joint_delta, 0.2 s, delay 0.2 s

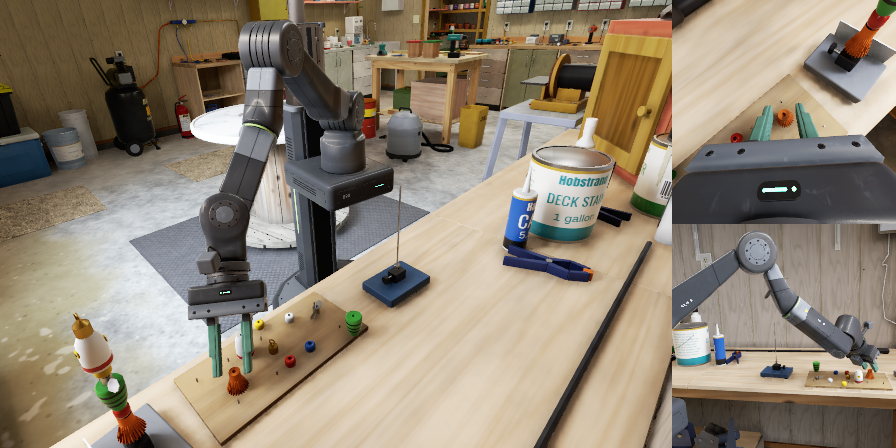R joints 55 70 61 -121 -21 -79, 604 -591 52, 59 -30 -75, -46 -89 0, 33. Torso joints 422. Camera 1022 -670 495, -74 48 -48, 56 82 -4

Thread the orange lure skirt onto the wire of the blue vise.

R499500500503501498478
